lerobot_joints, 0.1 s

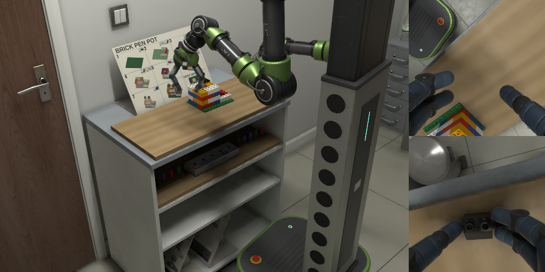R joints -7 -19 104 -27 -52 -147, 399 -236 44, -1 -12 -99, -96 30 -3, 32, tips 0 -24 145, 12 24 147, -12 26 146. L joints -9 -13 128 -26 -84 -141, 416 218 206, 0 0 -100, 82 57 0, 49, tips 0 34 145, 12 -32 146, -12 -32 146. Torso joints 772. Base. Camera -683 1331 930, 58 -63 -51, -75 -66 -3
{"right_j1.pos": -7.5, "right_j2.pos": -18.5, "right_j3.pos": 104.4, "right_j4.pos": -27.3, "right_j5.pos": -52.1, "right_j6.pos": -147.4, "right_grip.pos": 26, "right_thumb_x.pos": 0.0, "right_thumb_y.pos": -24.1, "right_thumb_z.pos": 145.4, "right_index_x.pos": 11.5, "right_index_y.pos": 24.2, "right_index_z.pos": 146.6, "right_middle_x.pos": -11.5, "right_middle_y.pos": 26.2, "right_middle_z.pos": 146.3, "left_j1.pos": -8.6, "left_j2.pos": -12.8, "left_j3.pos": 127.7, "left_j4.pos": -26.3, "left_j5.pos": -84.3, "left_j6.pos": -140.9, "left_grip.pos": 39, "left_thumb_x.pos": 0.0, "left_thumb_y.pos": 33.5, "left_thumb_z.pos": 145.3, "left_index_x.pos": 11.5, "left_index_y.pos": -32.4, "left_index_z.pos": 146.1, "left_middle_x.pos": -11.5, "left_middle_y.pos": -32.2, "left_middle_z.pos": 146.3, "t1.pos": 771.7, "forward.pos": 0.0, "left.pos": 0.0, "turn_left.pos": 0.0}

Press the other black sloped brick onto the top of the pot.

{"right_j1.pos": -7.5, "right_j2.pos": -18.6, "right_j3.pos": 104.4, "right_j4.pos": -27.3, "right_j5.pos": -51.9, "right_j6.pos": -147.4, "right_grip.pos": 19, "right_thumb_x.pos": 0.0, "right_thumb_y.pos": -19.1, "right_thumb_z.pos": 145.4, "right_index_x.pos": 11.5, "right_index_y.pos": 19.2, "right_index_z.pos": 146.6, "right_middle_x.pos": -11.5, "right_middle_y.pos": 22.2, "right_middle_z.pos": 146.2, "left_j1.pos": -8.6, "left_j2.pos": -12.8, "left_j3.pos": 127.7, "left_j4.pos": -26.3, "left_j5.pos": -84.2, "left_j6.pos": -140.9, "left_grip.pos": 39, "left_thumb_x.pos": 0.0, "left_thumb_y.pos": 32.8, "left_thumb_z.pos": 144.8, "left_index_x.pos": 11.5, "left_index_y.pos": -32.5, "left_index_z.pos": 146.1, "left_middle_x.pos": -11.5, "left_middle_y.pos": -32.4, "left_middle_z.pos": 146.3, "t1.pos": 771.7, "forward.pos": 0.0, "left.pos": 0.0, "turn_left.pos": 0.0}
